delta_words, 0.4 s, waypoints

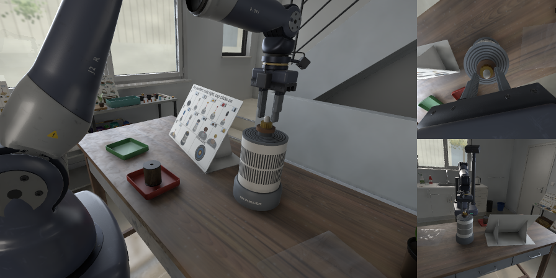R 168 165 551, 0 100 -1, 56 -1 -83, 38. Base. Camera 438, 1 40 92, 100 -3 0

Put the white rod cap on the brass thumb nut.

R left 2 up 19 near 1 tipaway 0 open 40 B500500500
